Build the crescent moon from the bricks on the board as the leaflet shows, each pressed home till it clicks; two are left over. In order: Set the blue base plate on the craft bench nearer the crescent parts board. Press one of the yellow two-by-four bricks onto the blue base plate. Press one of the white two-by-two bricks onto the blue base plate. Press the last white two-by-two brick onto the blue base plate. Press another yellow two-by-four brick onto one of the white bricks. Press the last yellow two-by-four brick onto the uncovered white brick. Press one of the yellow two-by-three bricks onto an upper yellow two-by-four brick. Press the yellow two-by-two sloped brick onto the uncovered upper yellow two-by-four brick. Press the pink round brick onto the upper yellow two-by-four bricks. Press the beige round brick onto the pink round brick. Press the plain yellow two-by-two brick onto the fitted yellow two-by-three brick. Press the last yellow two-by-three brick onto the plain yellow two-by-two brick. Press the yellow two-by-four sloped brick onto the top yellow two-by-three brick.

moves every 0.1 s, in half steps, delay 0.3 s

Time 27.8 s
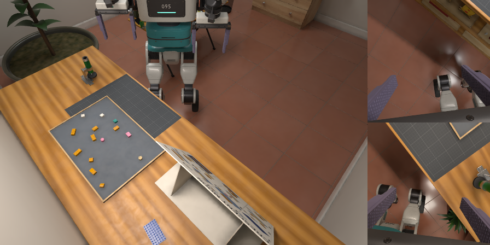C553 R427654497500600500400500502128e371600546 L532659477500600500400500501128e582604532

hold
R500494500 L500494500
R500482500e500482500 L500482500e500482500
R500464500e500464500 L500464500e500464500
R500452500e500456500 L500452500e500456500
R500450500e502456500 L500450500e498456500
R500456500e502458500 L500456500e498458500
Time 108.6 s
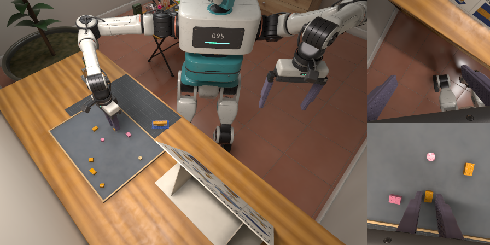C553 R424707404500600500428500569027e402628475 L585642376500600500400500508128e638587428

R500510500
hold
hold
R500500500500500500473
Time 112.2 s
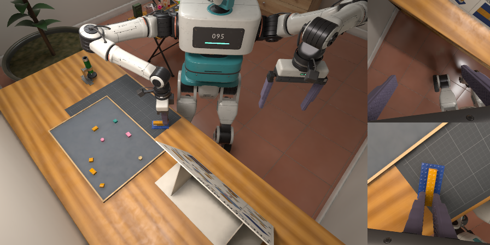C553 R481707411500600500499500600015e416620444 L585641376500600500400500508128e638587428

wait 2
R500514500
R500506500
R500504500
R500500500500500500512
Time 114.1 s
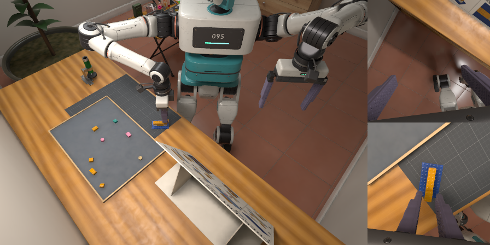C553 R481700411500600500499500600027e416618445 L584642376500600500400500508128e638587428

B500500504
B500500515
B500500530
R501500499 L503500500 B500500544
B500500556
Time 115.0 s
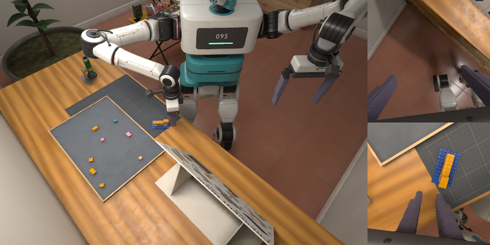C553 R495700403500600500483500599027e427618423 L603642385500600500400500492128e649587447

B500500557
B500500546
B500500532
R497500499 L497500499 B500500516
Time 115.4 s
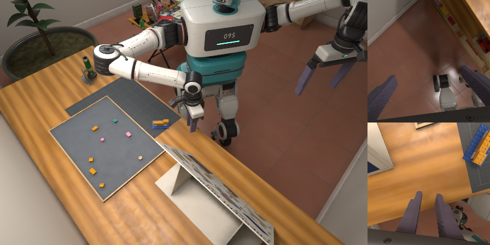C553 R517700395500600500462500592027e444618402 L626642401500600500405500470128e656587469

L497500497
hold
hold
hold
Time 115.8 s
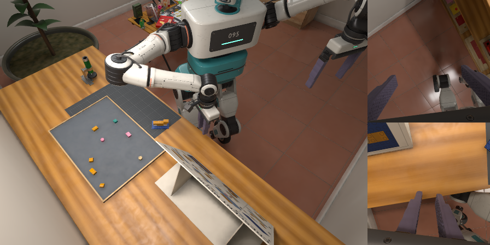C553 R523700394500600500456500590027e450618396 L632642407500600500407500464128e657587476

hold
hold
Re496510500
hold
hold
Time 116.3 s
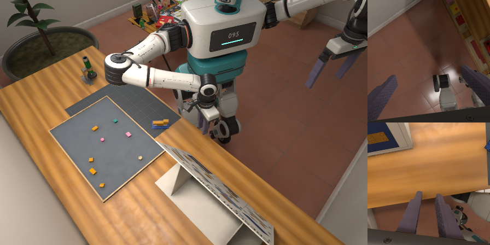C553 R523700394500600500456500590027e449618397 L631642407500600500407500464128e657587476

hold
R487500501500506500500
R472500501500514500500
R451502503500522500500
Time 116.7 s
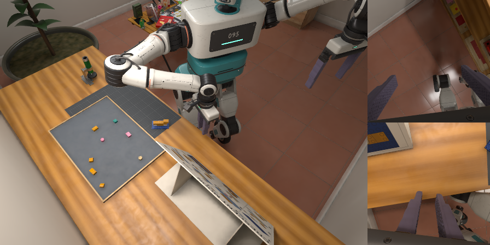C553 R523700394500600500456500590027e449619397 L631642407500600500407500464128e657587476

R435502505500530500500
R426502505500536500500
R423502502500536500500
R423502497501536502500
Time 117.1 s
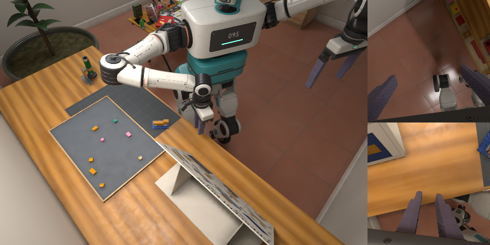C553 R515701394500600500468500595027e439622403 L631642406500600500407500464128e657587476

R425502492501536502500
R427502485500536500500
R428502478500536500500
R429502471501536502500
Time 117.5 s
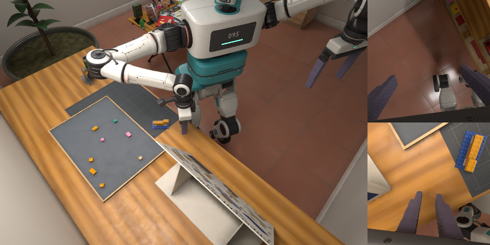C553 R496701394500600500499500600027e425627418 L631642407500600500407500464128e657587476

R430502468501536502500
R433504465499536503500
R435504462499536503500
R436502460501536502500
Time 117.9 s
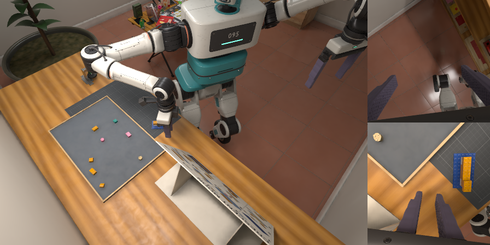C553 R482701389501600500523499597027e418631430 L631642407500600500407500464128e657587476

R439502456500534500500
R440502454498534501500
R441502453498536501500
R443502450498536501500
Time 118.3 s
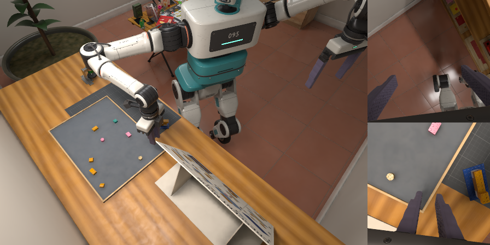C553 R466702379500600501552499586027e416633434 L631642407500600500407500464128e657587476

R443502450501536502500
R444502449501536502500
R444502448498536501500
R445502447498536501500
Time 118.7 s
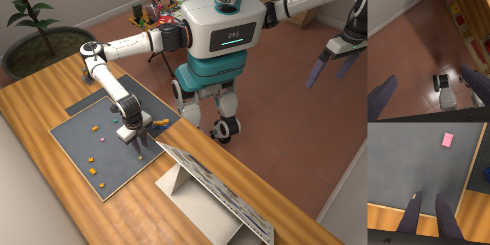C553 R455703369501600500571499571027e416632433 L631642407500600500407500464128e657587476

R445502447498536501500
R447502446499534503500
R445502447499536503500
R445502447498536501500e521484463 Le500500500
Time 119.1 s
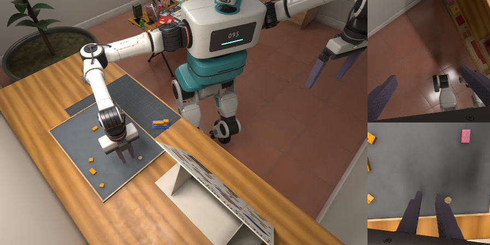C553 R443703358501600501588499548027e419631428 L631641407500600500407500464128e657587476

R445504447498536501500
R447504446498536501500
R452512453501532502500
R463516463499524503500
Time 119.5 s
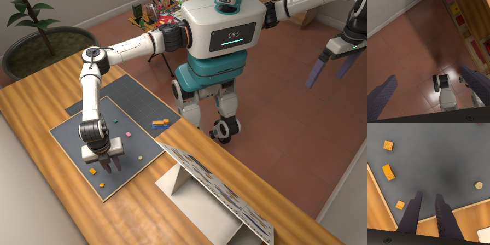C553 R429703344501600500598499519027e424628419 L631642407500600500407500464128e657587476

R478516479499516503500
R490510491498508501500
hold
hold
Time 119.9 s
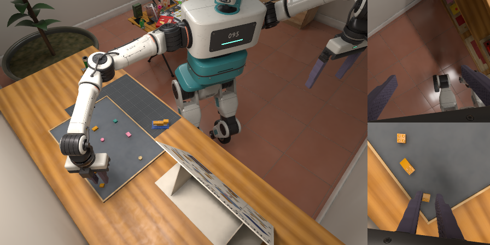C553 R421706337500600501600500500027e431628410 L631642406500600500407500464128e657587476

hold
R502504499
R504508498
R506514498
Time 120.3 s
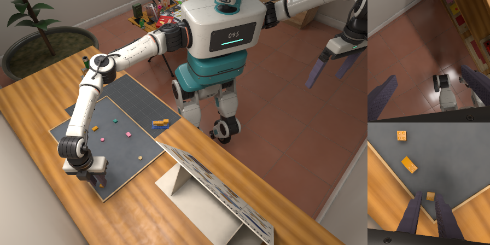C553 R421707336500600500600500499027e431629410 L631642407500600500407500464128e657587476

R506516498
R502514499
R500512500
hold
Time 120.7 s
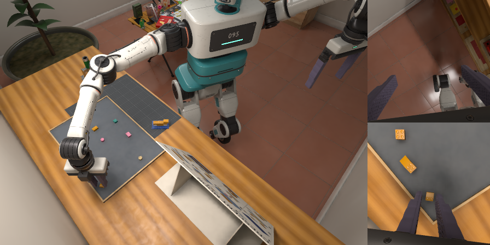C553 R422709336500600500600500499027e432629409 L631642407500600500407500464128e657587476

hold
R500500500500500500473
hold
hold
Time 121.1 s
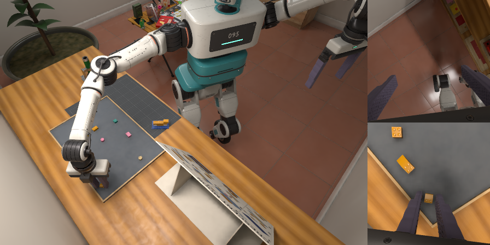C553 R422711336500600500600500499027e432630409 L631642407500600500407500464128e657587476

hold
hold
hold
R500490500
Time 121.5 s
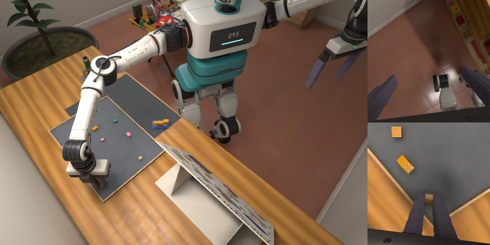C553 R422711336500600500600500499015e432630409 L631642407500600500407500464128e657587476

R500478500
R500464500
R500456500
R500462500
R500474500
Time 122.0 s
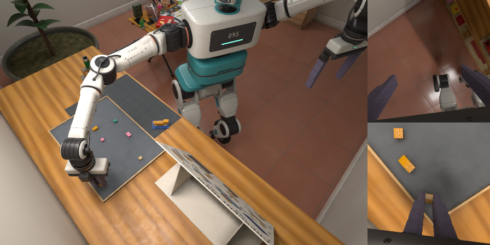C553 R422705336500600500600500499015e431629410 L631642407500600500407500464128e657587476

R500488500
R500496500
hold
hold
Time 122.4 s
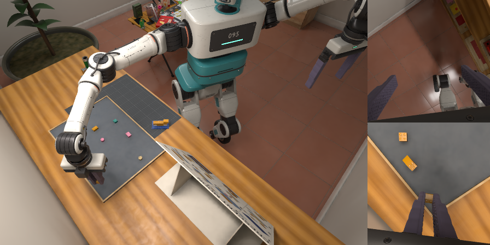C553 R422700336500600500600500499015e431627410 L631642407500600500407500464128e657587476

B500500496
B500500485
B500500470
R497502503 L497500499 B500500455
B500500443
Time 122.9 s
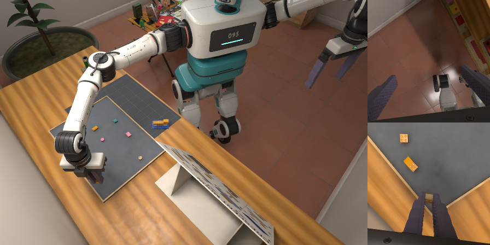C553 R419700338500600500600500497015e429627412 L630642405500600500406500466128e657587474

R496500502 L497500499 B500500435
B500500432
B500500432
B500500436
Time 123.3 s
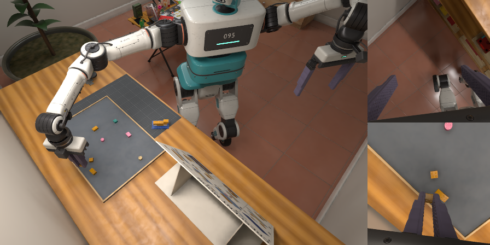C553 R394700361500600500598500481015e417627432 L613642391500600500402500482128e652587455

B500500443
B500500454
R501500499 B500500468
B500500484
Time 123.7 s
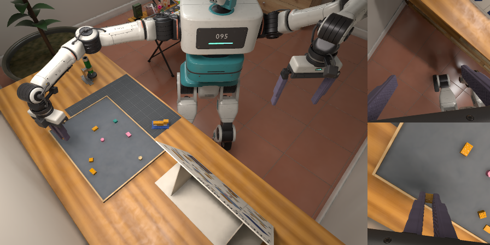C553 R371701392500600500592500462015e407627458 L591642379500600500400500502128e641587433

R504498496 L503500500
hold
hold
hold
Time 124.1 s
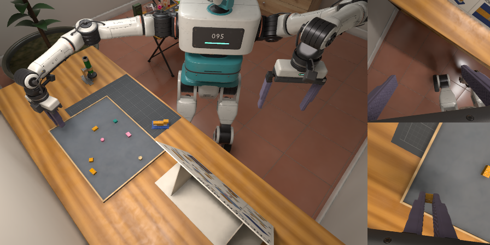C553 R365701402500600500590500456015e405627466 L584642376500600500400500508128e637587427

hold
hold
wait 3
R513500501500504500500
R530498503500508500500
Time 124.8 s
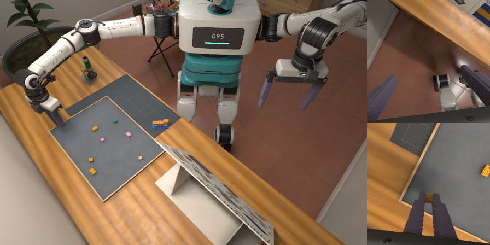C553 R365700402500600500590500456015e405627465 L584642376500600500400500508128e638587428

R555498504500516500500
R578498506500524500500
R592496508501528499500
R600496509500530497500
